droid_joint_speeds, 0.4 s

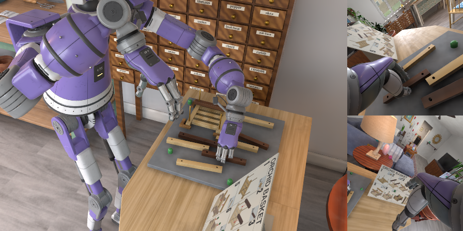R joints 111 51 -60 103 -106 100 -134, 491 -219 434, 0 0 -100, 100 0 0, 96, tips 15 -12 123, 21 106 124, 4 106 125, -13 107 122. L joints 73 32 -72 69 93 -53 -48, 537 92 32, 0 0 -100, -31 95 0, 15, tips 15 -30 125, 24 -60 126, 7 -60 126, -10 -40 66. Torso joints 515. Base. Camera 903 -742 927, -45 64 -63, 81 59 3

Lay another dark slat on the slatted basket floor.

[0.00, 0.00, 0.00, 0.00, 0.00, 0.00, 0.00, 0.00, 0.000, 0.000, 0.000, 0.000, 0.000, 0.000, 0.000, 0.000, 0.000, 0.000, 0.000, 0.000, 0.06, 0.09, 0.02, 0.16, -0.02, -0.07, 0.12, 1.00, 0.002, -0.016, -0.008, -0.001, 0.012, -0.004, 0.001, 0.012, -0.005, 0.000, 0.000, -0.009, 0.000, 0.000, 0.000, 0.000]
